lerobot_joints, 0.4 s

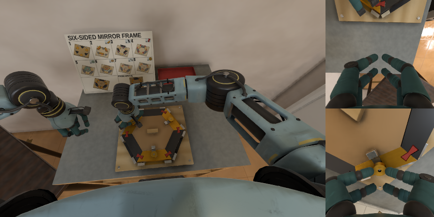R joints 75 -3 -99 80 70 -74 -39, 411 124 39, 12 9 -99, -59 81 0, 18, tips 18 -18 108, 19 17 108, -19 14 107, -19 -14 107. L joints 117 83 -124 135 -93 83 -128, 340 290 140, 0 0 -100, -100 -1 0, 7, tips 19 12 131, 19 -11 131, -19 -12 131, -19 11 131. Torso joints 752. Base. Head -5 58. Camera 121 -4 588, 53 -5 -85, -9 -100 0
{"right_j1.pos": 75.1, "right_j2.pos": -3.2, "right_j3.pos": -98.6, "right_j4.pos": 80.1, "right_j5.pos": 69.5, "right_j6.pos": -74.3, "right_j7.pos": -38.8, "right_grip.pos": 16, "right_thumb_x.pos": 18.5, "right_thumb_y.pos": -17.5, "right_thumb_z.pos": 108.0, "right_index_x.pos": 18.6, "right_index_y.pos": 17.0, "right_index_z.pos": 107.8, "right_middle_x.pos": -18.6, "right_middle_y.pos": 13.7, "right_middle_z.pos": 107.2, "right_ring_x.pos": -18.6, "right_ring_y.pos": -14.2, "right_ring_z.pos": 107.1, "left_j1.pos": 117.1, "left_j2.pos": 83.4, "left_j3.pos": -124.1, "left_j4.pos": 135.1, "left_j5.pos": -93.1, "left_j6.pos": 82.6, "left_j7.pos": -128.2, "left_grip.pos": 6, "left_thumb_x.pos": 18.6, "left_thumb_y.pos": 11.9, "left_thumb_z.pos": 131.3, "left_index_x.pos": 18.6, "left_index_y.pos": -11.2, "left_index_z.pos": 130.8, "left_middle_x.pos": -18.6, "left_middle_y.pos": -11.6, "left_middle_z.pos": 130.8, "left_ring_x.pos": -18.6, "left_ring_y.pos": 11.2, "left_ring_z.pos": 130.9, "t1.pos": 752.1, "forward.pos": 0.0, "left.pos": 0.0, "turn_left.pos": 0.0, "pan.pos": -5.1, "tilt.pos": 58.0}

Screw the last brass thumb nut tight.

{"right_j1.pos": 71.2, "right_j2.pos": -5.4, "right_j3.pos": -95.0, "right_j4.pos": 77.0, "right_j5.pos": 63.8, "right_j6.pos": -85.8, "right_j7.pos": 19.7, "right_grip.pos": 13, "right_thumb_x.pos": 18.5, "right_thumb_y.pos": -16.5, "right_thumb_z.pos": 107.8, "right_index_x.pos": 18.6, "right_index_y.pos": 13.4, "right_index_z.pos": 106.9, "right_middle_x.pos": -18.6, "right_middle_y.pos": 13.5, "right_middle_z.pos": 107.1, "right_ring_x.pos": -18.6, "right_ring_y.pos": -14.0, "right_ring_z.pos": 107.0, "left_j1.pos": 117.1, "left_j2.pos": 83.3, "left_j3.pos": -124.0, "left_j4.pos": 135.1, "left_j5.pos": -92.9, "left_j6.pos": 82.7, "left_j7.pos": -128.2, "left_grip.pos": 7, "left_thumb_x.pos": 18.6, "left_thumb_y.pos": 11.9, "left_thumb_z.pos": 131.4, "left_index_x.pos": 18.6, "left_index_y.pos": -11.6, "left_index_z.pos": 130.9, "left_middle_x.pos": -18.6, "left_middle_y.pos": -11.9, "left_middle_z.pos": 131.0, "left_ring_x.pos": -18.6, "left_ring_y.pos": 11.6, "left_ring_z.pos": 131.1, "t1.pos": 751.5, "forward.pos": 0.0, "left.pos": 0.1, "turn_left.pos": 0.0, "pan.pos": -5.0, "tilt.pos": 58.0}
